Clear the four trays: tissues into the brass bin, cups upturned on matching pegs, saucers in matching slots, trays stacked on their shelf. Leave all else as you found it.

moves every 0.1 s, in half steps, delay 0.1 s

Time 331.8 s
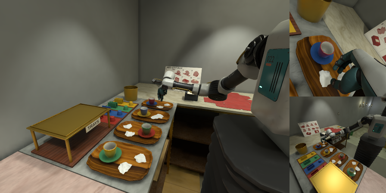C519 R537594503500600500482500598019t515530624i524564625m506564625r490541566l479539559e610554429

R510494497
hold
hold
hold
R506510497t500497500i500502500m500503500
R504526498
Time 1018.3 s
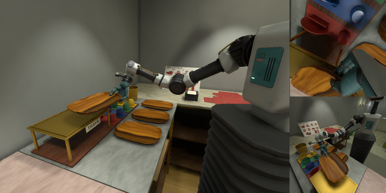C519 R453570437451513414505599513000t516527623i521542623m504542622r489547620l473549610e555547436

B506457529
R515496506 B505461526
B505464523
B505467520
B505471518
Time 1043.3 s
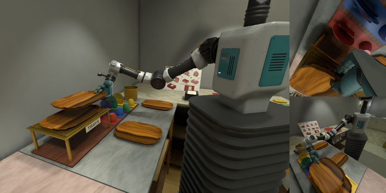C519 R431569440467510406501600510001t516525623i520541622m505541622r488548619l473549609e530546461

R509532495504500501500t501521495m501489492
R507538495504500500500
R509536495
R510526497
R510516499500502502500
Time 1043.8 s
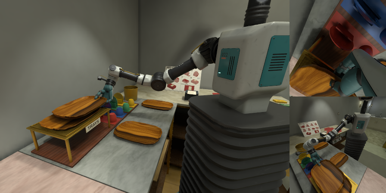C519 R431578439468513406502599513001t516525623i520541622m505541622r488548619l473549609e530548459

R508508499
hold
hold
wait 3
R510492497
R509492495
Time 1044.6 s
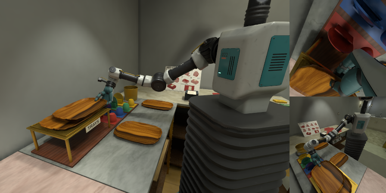C519 R431580439467513406502599513001t516525623i520541622m505541622r488548619l473549609e531549458

hold
hold
hold
R508494499500500500500t501511498i499490495m501494496
R508492499502500500500t500501500i500499500m500499500
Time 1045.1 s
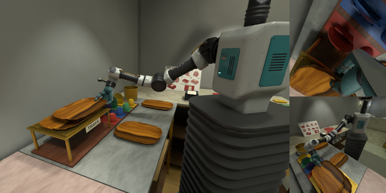C519 R432580439467513406502599513001t516525623i520541622m505541622r488548619l473549609e531549458

R508490499504502500500t500498500i500502501m500502500r500502500l500502500
R510488499504502498500t500497500i500504501m500504500r500505500l500505500
R510486499504502498500t500492500i501515501m499517501r500511500l500511500
R508484499506502497500t499490500i501527501m500520502r500516501l499520500
R508486499506502497500t499497500i500526500m500514501r500512502l500516500
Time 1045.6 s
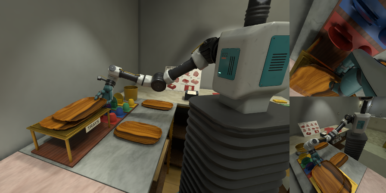C519 R432578439468517407504599516013t516520624i520547624m504548622r488553619l472554609e530549458

R506486501506502497500t499504501i500515501m500512502r500510502l500511500
R508486503505502495500t500509501i500503501r500506501
R511486507506502497500t500508500m500506501
R514488516504502498500
R518492530
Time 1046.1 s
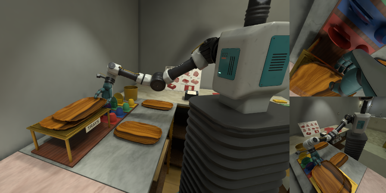C519 R432575439468523408507597521032t515522625i521570625m504568625r488569622l472572609e529548457

R521494540502502500500
R524496543
R521498536
R517498524
R513498510
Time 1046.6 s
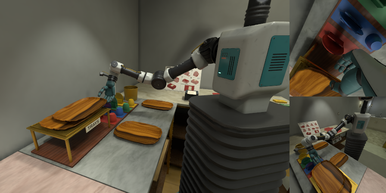C519 R435575448467524409508597523030t515524624i521569625m504570625r488570622l472572609e532546463

hold
hold
hold
R504490500
R502482498
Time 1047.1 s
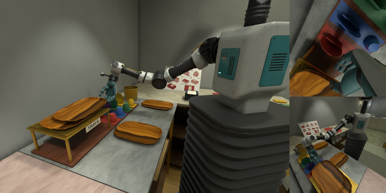C519 R436575450467524409508597523030t515524624i521569625m504570625r488570622l472572609e532546464

R497470492
R495462489
R492464487
R494472483
R497484476
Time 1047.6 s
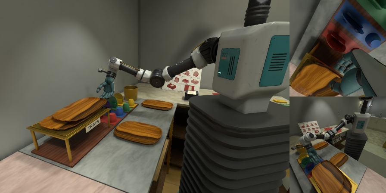C519 R433568448467524409508597523030t515524624i521569625m504570625r488570622l472572609e529543462

R498494472
R496498466
R493498463
R493498461
R495500460
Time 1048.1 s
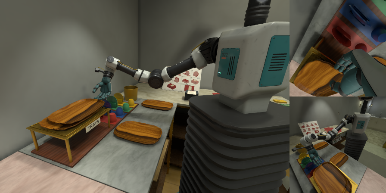C519 R429567440467525409508597523031t515524624i521570625m504570625r488570622l472572609e526543457

R496500464
R498500468
R501502480m500500501
R504502485
hold
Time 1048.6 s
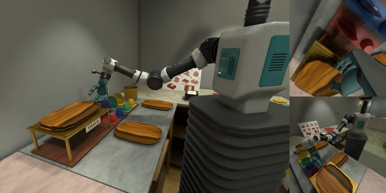C519 R427568433467525409508597523030t515524624i521570625m504569625r488570622l472572609e524544452

R506498497
hold
hold
hold
R514494512t500488500i500512500m499514500r500513500l500512500
R517488526t500476500i500524500m499526500r500523500l499522498
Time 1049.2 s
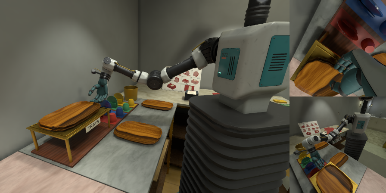C519 R427568432467524409508597523031t515524624i521570625m504569625r488570622l472573609e524544451

R520470534500502500500t500476500i500524500m500528499r500521500l500521497
R522452528502506498500m500515499r500514500l501512497
R526454511513520490500m501504500l501505498
R529466490522534481500t500498500
R528478480526540479500m500499500
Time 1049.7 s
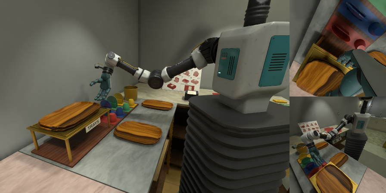C519 R430561438461531413515595528084t515498624i521596625m504598625r488596622l472597606e526544456

R522486479520534483500m500499500
R515494488513520490500
R508498497503508496500
hold
hold
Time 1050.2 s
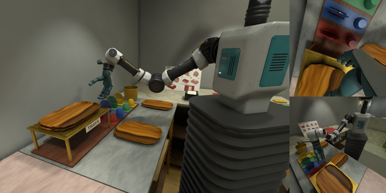C519 R433559436449546427531589535084t515497624i521596625m504596625r488596622l472597606e526548450

hold
B500502499
B499506495
B497513488
R507496495 B496520482
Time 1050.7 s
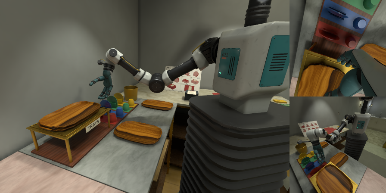C519 R434559436449546427531589534084t515497624i521596625m504596625r488596622l472597606e527548449

B495527476
B494533471
B494539465
B493544460
B492549456
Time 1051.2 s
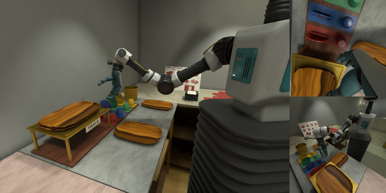C519 R447559437441546433535589530084t515497624i521596625m504596625r488596622l472597606e539548441

B492553452
B491557448
B490561447
B489565445
B489566443
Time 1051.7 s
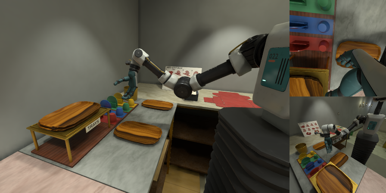C519 R470559438429545446540589523084t515497624i521596625m504596625r488596622l472597606e559548423

R500498488502500500500 B489567441
B489568439
B490567440
R500500496 B491566441
B489564440
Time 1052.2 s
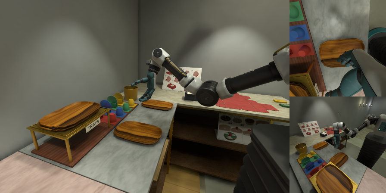C519 R495558427419546463544589515084t515497624i521596625m504596625r488596622l472597606e578548395

B488561442
B490559446
B492555451
R504502503 B494551455
B495547459
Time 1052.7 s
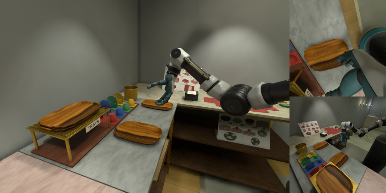C519 R517558417413546481546589505084t515497624i521596625m504596625r488596622l472597606e593546369

B495542463
B496535468
B496529473
B496523479
B497516486
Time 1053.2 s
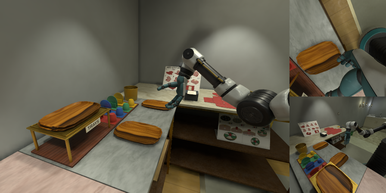C519 R529559410412546492546589499084t515497624i521596625m504596625r488596622l472597606e599546350

B499509493
hold
hold
hold
hold
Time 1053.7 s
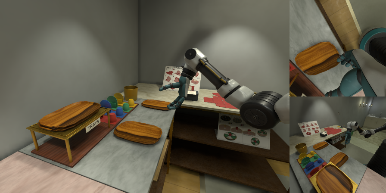C519 R530559408412546493546589498084t515497624i521596625m504596625r488596622l472597606e599546346

hold
hold
hold
hold
R503528494499506494500
R502558488500514488500
